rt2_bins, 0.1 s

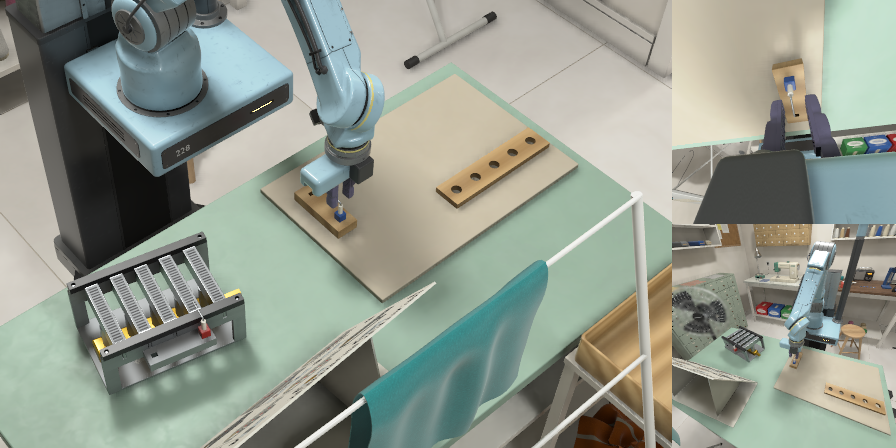R 546 14 88, 0 0 -100, 1 -100 0, 22. Camera 1408 -803 1369, -48 45 -75, 66 75 3

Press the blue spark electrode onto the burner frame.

0 128 129 119 128 128 128 178
